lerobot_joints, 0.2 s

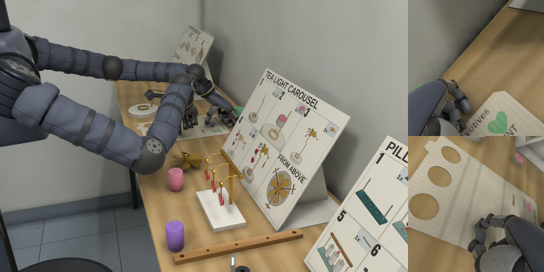R joints 53 15 -55 89 56 -80 -14, 534 16 800, 0 -16 -99, 34 93 -15, 0, tips 33 78 95, 29 110 121, 5 40 64, -10 38 59, -22 37 55. L joints 67 17 -69 58 55 -58 18, 704 84 778, -7 3 -100, -93 37 8, 30, tips 16 -16 107, 16 -78 107, 6 -43 74, -10 -40 66, -21 -39 60. Torso joints 606. Base. Camera 155 -1129 1355, 34 85 -42, 93 -38 -2
{"right_j1.pos": 53.2, "right_j2.pos": 15.0, "right_j3.pos": -55.4, "right_j4.pos": 89.1, "right_j5.pos": 55.8, "right_j6.pos": -80.3, "right_j7.pos": -14.0, "right_grip.pos": 0, "right_thumb_x.pos": 32.8, "right_thumb_y.pos": 78.1, "right_thumb_z.pos": 94.6, "right_index_x.pos": 28.9, "right_index_y.pos": 110.1, "right_index_z.pos": 120.9, "right_middle_x.pos": 5.4, "right_middle_y.pos": 40.5, "right_middle_z.pos": 64.1, "right_ring_x.pos": -9.8, "right_ring_y.pos": 37.5, "right_ring_z.pos": 59.0, "right_little_x.pos": -21.7, "right_little_y.pos": 37.2, "right_little_z.pos": 54.7, "left_j1.pos": 67.5, "left_j2.pos": 17.1, "left_j3.pos": -69.3, "left_j4.pos": 58.3, "left_j5.pos": 54.9, "left_j6.pos": -58.5, "left_j7.pos": 18.4, "left_grip.pos": 31, "left_thumb_x.pos": 15.6, "left_thumb_y.pos": -15.5, "left_thumb_z.pos": 107.0, "left_index_x.pos": 15.9, "left_index_y.pos": -78.1, "left_index_z.pos": 107.0, "left_middle_x.pos": 6.1, "left_middle_y.pos": -43.4, "left_middle_z.pos": 74.3, "left_ring_x.pos": -9.8, "left_ring_y.pos": -40.1, "left_ring_z.pos": 66.2, "left_little_x.pos": -21.3, "left_little_y.pos": -39.1, "left_little_z.pos": 59.9, "t1.pos": 606.2, "forward.pos": 0.0, "left.pos": 0.0, "turn_left.pos": 0.0}

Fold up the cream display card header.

{"right_j1.pos": 53.1, "right_j2.pos": 14.9, "right_j3.pos": -55.6, "right_j4.pos": 88.6, "right_j5.pos": 55.7, "right_j6.pos": -80.3, "right_j7.pos": -14.3, "right_grip.pos": 0, "right_thumb_x.pos": 33.1, "right_thumb_y.pos": 77.5, "right_thumb_z.pos": 94.2, "right_index_x.pos": 28.8, "right_index_y.pos": 109.4, "right_index_z.pos": 121.1, "right_middle_x.pos": 5.4, "right_middle_y.pos": 40.5, "right_middle_z.pos": 64.0, "right_ring_x.pos": -9.8, "right_ring_y.pos": 37.6, "right_ring_z.pos": 58.8, "right_little_x.pos": -21.5, "right_little_y.pos": 37.2, "right_little_z.pos": 54.7, "left_j1.pos": 66.6, "left_j2.pos": 18.9, "left_j3.pos": -69.4, "left_j4.pos": 62.2, "left_j5.pos": 53.9, "left_j6.pos": -59.3, "left_j7.pos": 20.5, "left_grip.pos": 32, "left_thumb_x.pos": 15.5, "left_thumb_y.pos": -15.4, "left_thumb_z.pos": 107.0, "left_index_x.pos": 15.4, "left_index_y.pos": -78.1, "left_index_z.pos": 107.1, "left_middle_x.pos": 6.1, "left_middle_y.pos": -43.4, "left_middle_z.pos": 74.4, "left_ring_x.pos": -9.8, "left_ring_y.pos": -40.1, "left_ring_z.pos": 66.5, "left_little_x.pos": -21.4, "left_little_y.pos": -39.1, "left_little_z.pos": 60.1, "t1.pos": 605.9, "forward.pos": 0.0, "left.pos": 0.0, "turn_left.pos": 0.0}
